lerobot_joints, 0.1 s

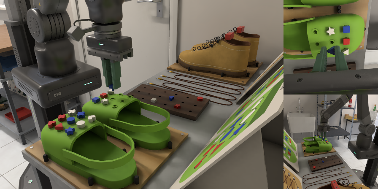R joints -4 30 102 0 48 -95, 472 -39 125, 0 0 -100, -99 -15 0, 15. Torso joints 418. Camera 926 -365 365, -65 61 -45, 70 72 -4
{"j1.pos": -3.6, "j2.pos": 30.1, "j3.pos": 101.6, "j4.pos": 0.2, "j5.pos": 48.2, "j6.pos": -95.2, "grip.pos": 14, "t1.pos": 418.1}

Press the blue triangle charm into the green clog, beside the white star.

{"j1.pos": -3.0, "j2.pos": 30.5, "j3.pos": 101.6, "j4.pos": -0.2, "j5.pos": 47.9, "j6.pos": -95.3, "grip.pos": 0, "t1.pos": 418.1}
